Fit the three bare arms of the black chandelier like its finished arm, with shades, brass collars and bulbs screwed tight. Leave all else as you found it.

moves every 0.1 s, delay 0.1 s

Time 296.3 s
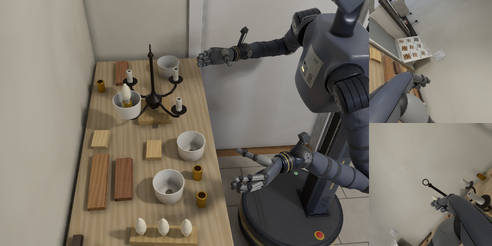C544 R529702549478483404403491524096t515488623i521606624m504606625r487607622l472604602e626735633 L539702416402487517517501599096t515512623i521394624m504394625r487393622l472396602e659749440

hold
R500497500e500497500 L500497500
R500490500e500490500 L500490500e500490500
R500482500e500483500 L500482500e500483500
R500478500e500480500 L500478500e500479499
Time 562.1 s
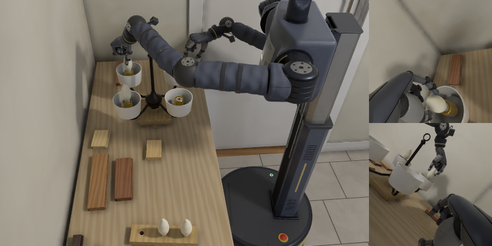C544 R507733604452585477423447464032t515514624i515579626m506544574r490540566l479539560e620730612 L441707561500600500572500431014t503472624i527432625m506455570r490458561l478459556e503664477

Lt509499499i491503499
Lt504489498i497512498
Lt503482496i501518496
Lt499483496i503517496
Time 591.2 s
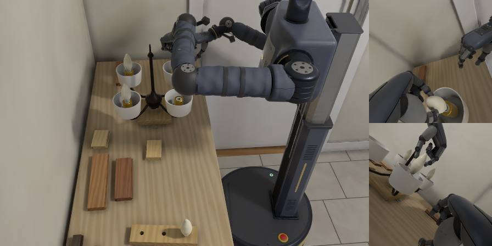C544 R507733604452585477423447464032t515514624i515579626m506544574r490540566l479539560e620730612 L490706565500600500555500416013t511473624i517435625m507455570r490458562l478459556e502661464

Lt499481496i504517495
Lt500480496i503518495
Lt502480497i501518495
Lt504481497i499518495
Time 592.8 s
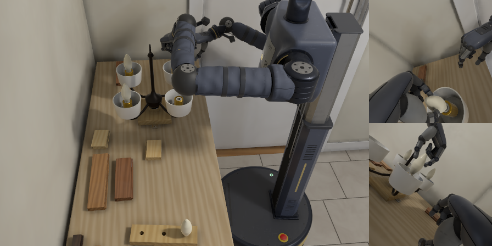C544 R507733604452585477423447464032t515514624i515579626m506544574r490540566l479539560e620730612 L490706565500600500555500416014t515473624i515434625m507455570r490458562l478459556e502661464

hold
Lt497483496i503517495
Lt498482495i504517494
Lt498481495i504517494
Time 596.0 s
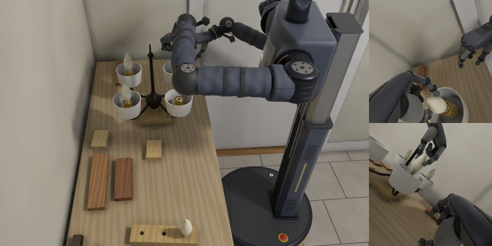C544 R507733604452585477423447464032t515514624i515579626m506544574r490540566l479539560e620730612 L490706565500600500555500417006t497468624i532438625m507455570r490458562l478459556e502661464

Lt513509500i487492500
Lt515507500i485494500
Lt511501500i489499500
Lt507492499i496508499
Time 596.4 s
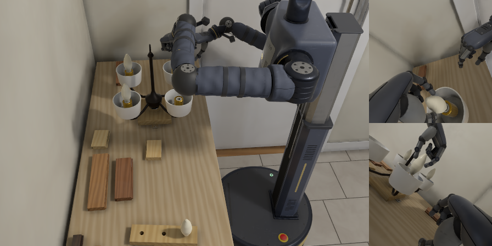C544 R507733604452585477423447464032t515514624i515579626m506544574r490540566l479539560e620730612 L490706565500600500555500417019t511477624i518430625m507455570r490458562l478459556e502661464

Lt503484497i500516497
Lt502482496i502518496
Lt498484496i503517495
Lt498484496
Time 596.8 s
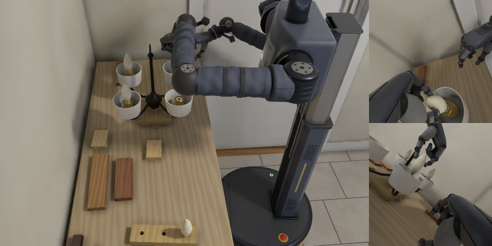C544 R507733604452585477423447464032t515514624i515579626m506544574r490540566l479539560e620730612 L490706565500600500555500416013t514473624i515434625m507455570r490458562l478459556e502661464

Lt497483495i504517494
Lt498482495i504517494
Lt499481496i504517494
L500500499t500480497i503518495
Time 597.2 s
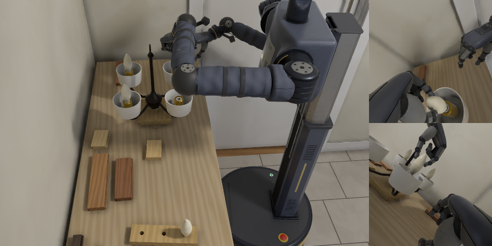C544 R507733604452585477423447464032t515514624i515579626m506544574r490540566l479539560e620730612 L490706565500600500555500416011t508472623i520436625m507455570r490458562l478459556e502661464

Lt502480497i501518495
Lt504481497i499518495
Lt506482497
Lt497501501i503501500
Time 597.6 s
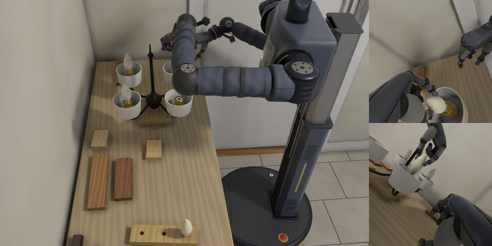C544 R507733604452585477423447464032t515514624i515579626m506544574r490540566l479539560e620730612 L490706565500600500555500416003t501466623i529440625m507455570r490458562l478459556e502661464

Lt496504501i504498500
Lt498505500i503496500
Lt503507500i497494500
Lt511508500i490492500
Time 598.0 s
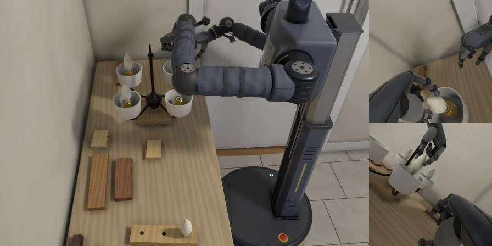C544 R507733604452585477423447464032t515514624i515579626m506544574r490540566l479539560e620730612 L490706565500600500555500417007t497469624i532438625m507455570r490458562l478459556e502661464

Lt515508500i485493500
Lt513504499i487497499
Lt508496499i493504499
Lt504487497i499513497
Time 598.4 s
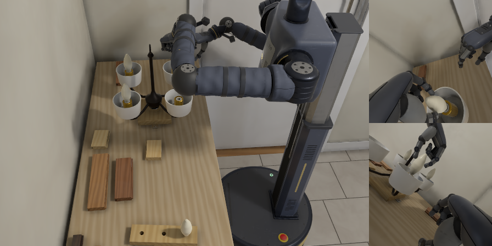C544 R507733604452585477423447464032t515514624i515579626m506544574r490540566l479539560e620730612 L490706565500600500555500417018t513476624i516431625m507455570r490458562l478459556e502661464

Lt502482496i501517496
Lt498484496i502517496
Lt498484496
Lt498484496i504517495
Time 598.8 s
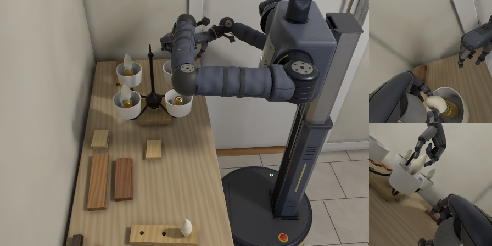C544 R507733604452585477423447464032t515514624i515579626m506544574r490540566l479539560e620730612 L490706565500600500555500416013t513472623i515434625m507455570r490458562l478459556e502661464

Lt498483496i505517495
Lt498481496
Lt499481496i503518494
Lt501480496i502518494
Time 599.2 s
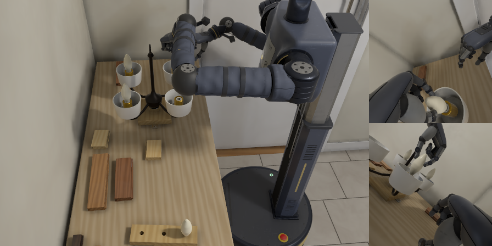C544 R507733604452585477423447464032t515514624i515579626m506544574r490540566l479539560e620730612 L490706565500600500555500416010t507471624i521436625m507455570r490458562l478459556e502661464

Lt502480497i500518495
Li498518495
Lt497499500i503502500
Lt496502500i504499499
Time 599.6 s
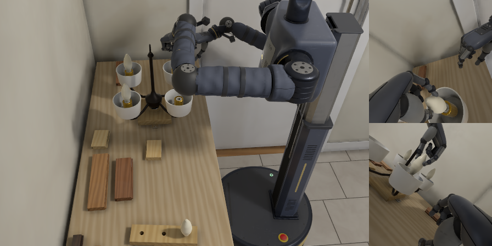C544 R507733604452585477423447464032t515514624i515579626m506544574r490540566l479539560e620730612 L490706565500600500555500416003t500465624i529440626m507455570r490458562l478459556e502661464

Lt497504500i504497499
Lt501506500i500495500
L500501500t507508500i493493500
Lt514508500i487492500
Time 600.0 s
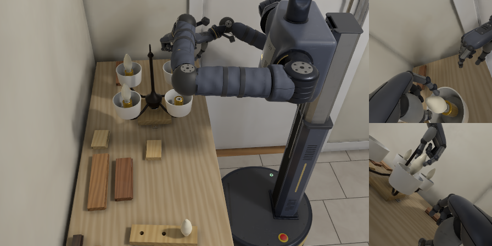C544 R506733604452585477423447464032t515514624i515579626m506544574r490540566l479539560e620730612 L490706565500600500555500417010t498470624i531436625m507455570r490458562l478459556e502661464

Lt515506500i485495500
Lt510500500i490501500
Lt505491498i496510498
Lt503483497i501517497
